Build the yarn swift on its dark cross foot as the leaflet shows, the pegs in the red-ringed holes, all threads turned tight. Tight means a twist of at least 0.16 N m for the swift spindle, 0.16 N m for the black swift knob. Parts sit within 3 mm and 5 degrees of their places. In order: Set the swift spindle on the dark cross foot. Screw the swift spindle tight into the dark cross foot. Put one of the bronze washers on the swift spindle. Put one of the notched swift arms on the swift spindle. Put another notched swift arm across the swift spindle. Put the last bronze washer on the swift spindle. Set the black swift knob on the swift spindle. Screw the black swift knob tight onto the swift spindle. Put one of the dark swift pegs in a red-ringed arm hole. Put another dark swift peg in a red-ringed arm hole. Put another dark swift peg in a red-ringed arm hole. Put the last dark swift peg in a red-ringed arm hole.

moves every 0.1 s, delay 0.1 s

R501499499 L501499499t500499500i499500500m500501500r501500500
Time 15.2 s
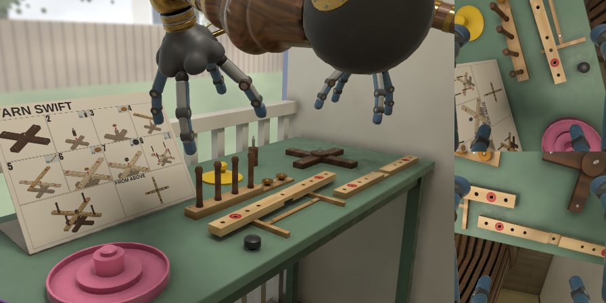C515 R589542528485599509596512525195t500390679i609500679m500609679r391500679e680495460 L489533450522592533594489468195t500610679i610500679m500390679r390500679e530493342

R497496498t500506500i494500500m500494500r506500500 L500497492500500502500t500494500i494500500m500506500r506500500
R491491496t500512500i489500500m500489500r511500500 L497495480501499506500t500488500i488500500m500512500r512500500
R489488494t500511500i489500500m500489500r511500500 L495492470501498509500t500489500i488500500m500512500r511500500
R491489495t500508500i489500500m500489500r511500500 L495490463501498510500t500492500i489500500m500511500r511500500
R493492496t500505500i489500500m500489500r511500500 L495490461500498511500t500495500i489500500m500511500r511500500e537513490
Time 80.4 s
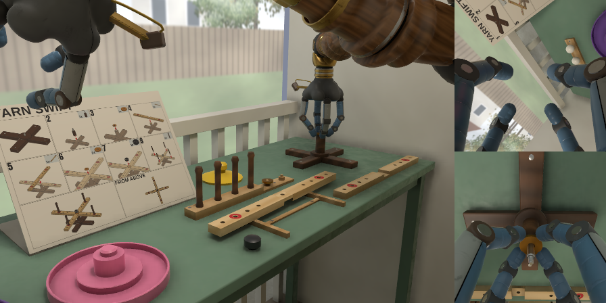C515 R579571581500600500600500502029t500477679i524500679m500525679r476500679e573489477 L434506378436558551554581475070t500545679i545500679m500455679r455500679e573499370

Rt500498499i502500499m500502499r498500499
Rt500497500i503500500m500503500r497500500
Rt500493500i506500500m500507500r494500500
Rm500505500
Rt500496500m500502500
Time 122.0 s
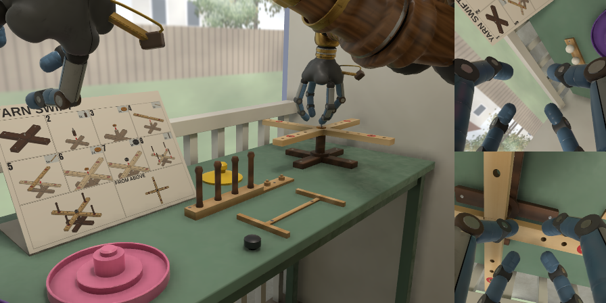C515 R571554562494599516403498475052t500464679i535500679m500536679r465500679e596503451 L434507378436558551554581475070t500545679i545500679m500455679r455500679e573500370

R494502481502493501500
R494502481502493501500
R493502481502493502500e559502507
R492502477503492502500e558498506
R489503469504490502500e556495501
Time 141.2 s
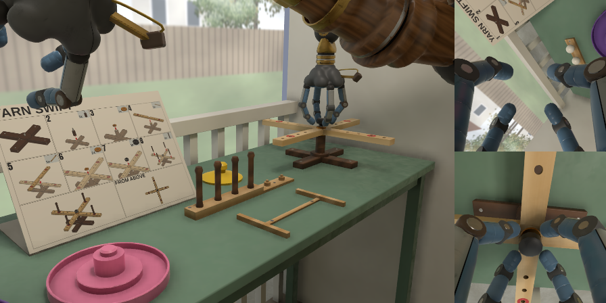C515 R580560581500600500404500471045t500468679i532500679m500532679r467500679e661457524 L434506378436558551554581475070t500545679i545500679m500455679r455500679e573500370

R500498499500451500500
R500498498500451500500
R500499498500458500500
R501498499500477500500
R501498499
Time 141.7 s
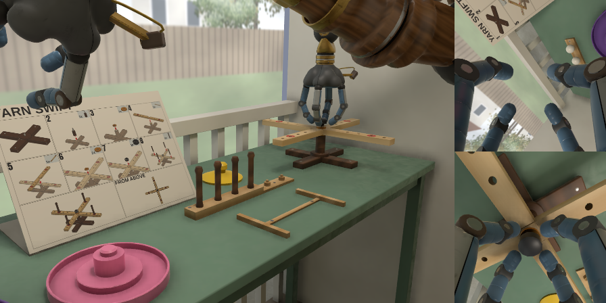C515 R579560581500600500459500409045t500468679i532500679m500532679r467500679e661448530 L434506378436558551554581475070t500545679i545500679m500455679r455500679e573500370

hold
hold
Rt500504500i496500500m500496500r504500500
Rt500505500m500495500
Rt500505500i496500500m500495500r504500500
Rt500505500i495500500m500495500r505500500
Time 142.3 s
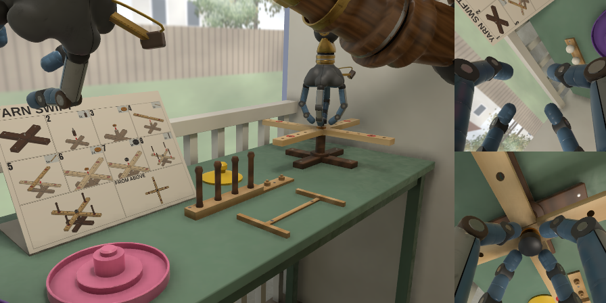C515 R580560581500600500460500408038t500472679i529500679m500529679r471500679e661448530 L434506378436558551554581475070t500545679i545500679m500455679r455500679e573500370

Rt500505500m500495500
Rt500505500i495500500m500495500r505500500
Rt500500499i495500500m500499500r505500500
Rt500502499i499500499m500497498r502500499
Rt500507497i492500496m500490495r508500496
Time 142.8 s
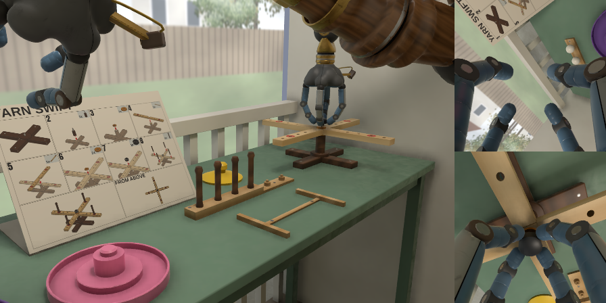C515 R580560581500600500460500408031t500475679i525500679m500525679r475500679e661448530 L434506378436558551554581475070t500545679i545500679m500455679r455500679e573500370

Rt500512495i486500492m500483492r514500492
R500499499500508500500t500514493i483500491m500481490r518500490
R500499498500527500500m499481490r517500491
R500498498500544500500
R500498498500550500500t500512494
R500498499500550500500
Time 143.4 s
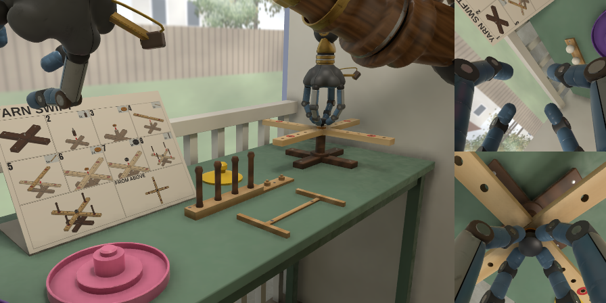C515 R580560581500600500423500436028t500477679i524500678m501524679r476500678e661455525 L434506378436558551554581475070t500545679i545500679m500455679r455500679e573500370

R500498499500550500500
R500498498500550500500
R500498498500550500500
R500498499500550500500
R500498499500550500500e490523483
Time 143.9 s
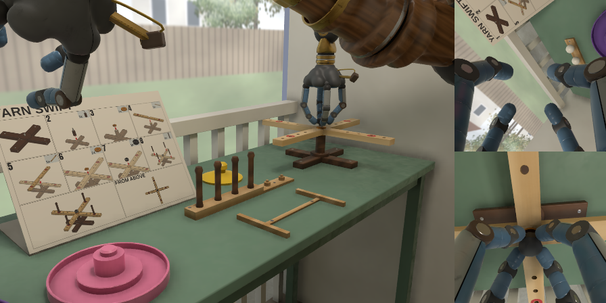C515 R580560581499600499403500526028t500477679i524500678m501524679r476500678e659466517 L434506378436558551554581475070t500545679i545500679m500455679r455500679e573500369

R500498499501550499500
R500498499501550499500
R500498499500550500500
R500498499500551500500
R500498499500551500500
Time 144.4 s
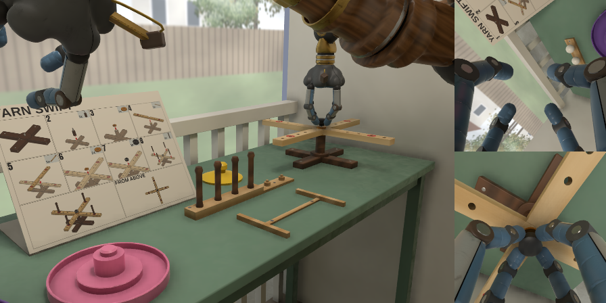C515 R579560581499600499466501594028t500477679i524500678m501524679r476500678e653477508 L434506378436558551554581475070t500545679i545500679m500455679r455500679e573500370

R500498499501550500500
R500498499501550499500
R500498499500550499500
R500498499500550500500e482515485
R500498499501550500500
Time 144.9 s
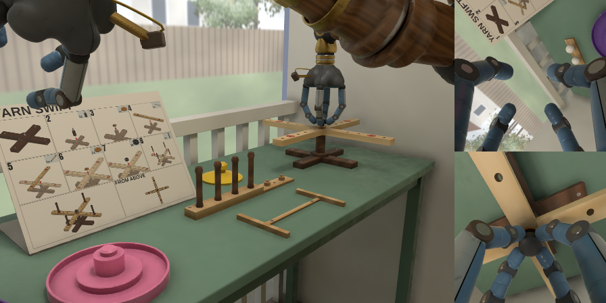C515 R579560581499600499558501581028t500477679i524500678m501524679r476500678e644486499 L434506378436558551554581475070t500545679i545500679m500455679r455500679e573500370

R500498498501550499500
R500498499500550499500
R501498499500550499500
R501498498501550499500e483508489
R500498498501550500500
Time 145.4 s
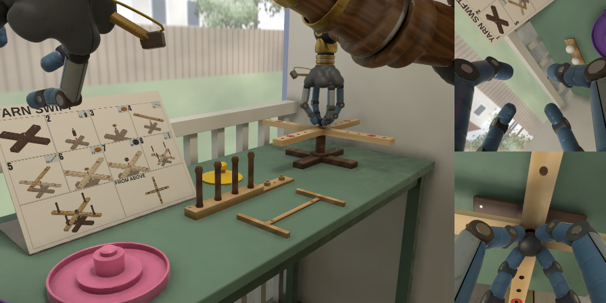C515 R579560581500600499600500499028t500477679i524500678m500524679r476500678e635492493 L434506378436558551554581475070t500545679i545500679m500455679r455500679e573499370

R500498498500550500500
R500498498500542499500
R500498498500522499500
hold
hold
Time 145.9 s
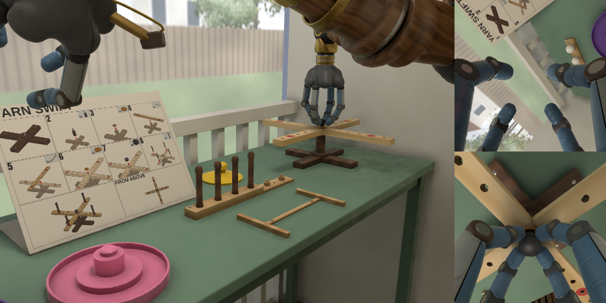C515 R579560581500600500577500436028t500477679i524500678m501524679r476500678e631493491 L434506378436558551554581475070t500545679i545500679m500455679r455500679e573499370

Rt500511495i486500493m499485493r514500493
Rt500505498i494500497m499494497r506500497
Rt500499500i501500500m500501500r499500500
Ri501500500m500501500
Rt500498500i501500500m500501500r499500500
Rt500498499i502500499m500502499r498500499
Rt500495499i504500499m500504499r496500499
Rt500494500i507500500m500506500r494500500
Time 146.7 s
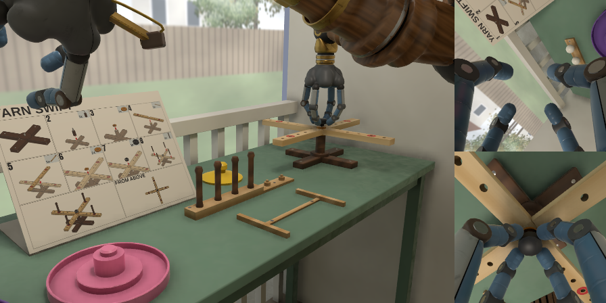C515 R579560581500600500577500437035t500472679i527500678m501527678r473500678e632493491 L434506378436558551554581475070t500545679i545500679m500455679r455500679e573499370

Ri505500501
Rt500498500
R501499499500499500500
R501499499501483500500e501500502
R500499499501463500500
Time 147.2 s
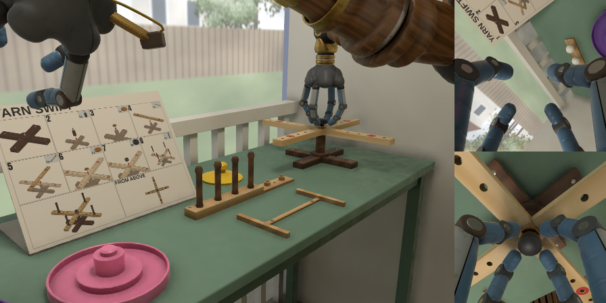C515 R580560581500600500584500445045t500468679i532500679m501532679r468500678e632493491 L434506378436558551554581475070t500545679i545500679m500455679r455500679e573499370

R500498498500452500500
R501498499500450500500e513492510
R501499499500450501500
R500499498500450501500
R500498499500450500500
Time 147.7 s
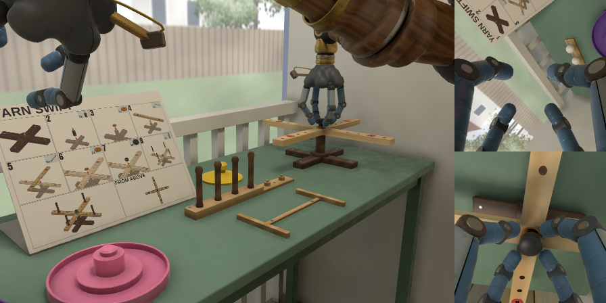C515 R579560581500600500593500536045t500468679i532499679m501532679r468500678e640489495 L434506378436558551554581475070t500545679i545500679m500455679r455500679e573499370

R500498499500450500500e514489514
R501499499500450500500
R501499498500450500500
R501498499499451500500
R500498499499451501500
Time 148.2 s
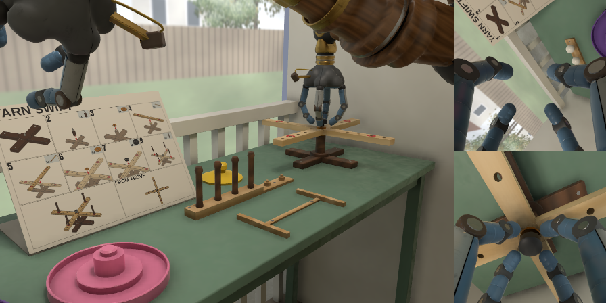C515 R580560581500600500525500597045t500468679i532500679m501532679r468500678e649482503 L434506378436558551554581475070t500545679i545500679m500455679r455500679e573500370

R500498499500450501500e512484516
R500498499500450501500
R500498499500450500500
R501499498500450500500
R500499498499450500500
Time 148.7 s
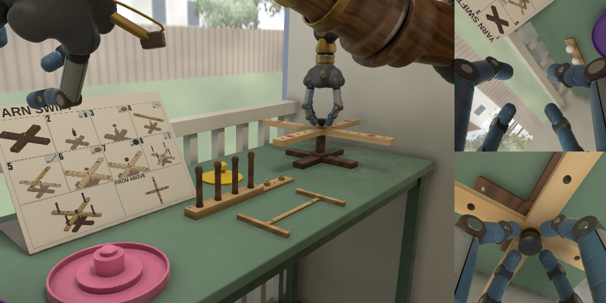C515 R579560581500600501435500576045t500468679i532499679m501532679r468500678e656472512 L434506378436558551554581475070t500545679i545500679m500455679r455500679e573499370

R500498499499450500500
R500498499500450501500
R501498499500450501500
R501498498500450500500
R500498498500450500500
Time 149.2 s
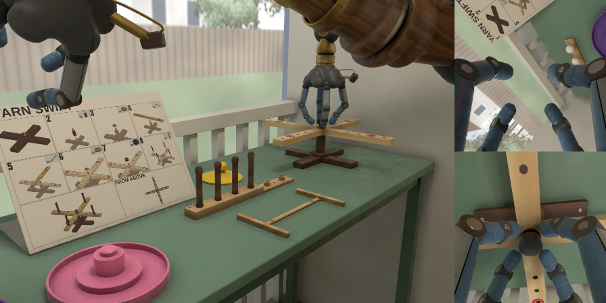C515 R580560581500600500401500490045t500468679i532499679m501532679r468500678e660460521 L434506378436558551554581475070t500545679i545500679m500455679r455500679e573499370

R500498499500450500500
R500498499500450500500
R500499499500451500500
R500499498500452500500
R501498498500467501500
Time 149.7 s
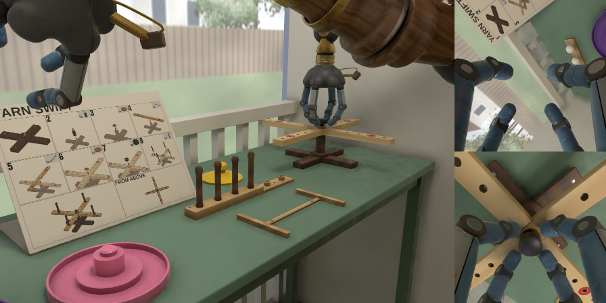C515 R579560581500600500450500413045t500468679i532499679m501532679r468500678e661449529 L434506378436558551554581475070t500545679i545500679m500455679r455500679e573499370

R501498499500487501500
hold
hold
Rt500502500i499501500m499498500r501500500
Rt500505500i495501500m499495500r504500500
Ri495500500m500495500
